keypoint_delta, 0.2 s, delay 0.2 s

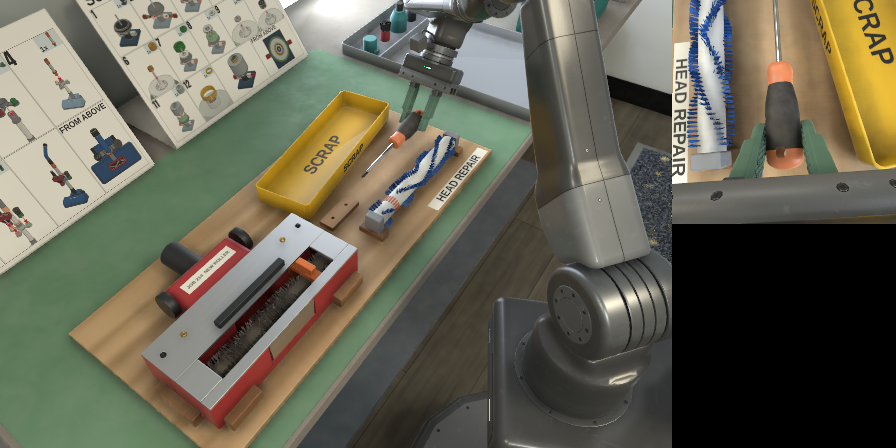R 133 677 891, -33 84 -43, -79 0 61, 32. Base. Camera 1600, -3 74 67, 100 3 0

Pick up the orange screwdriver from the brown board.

R446426404538531558545530553 B500500500
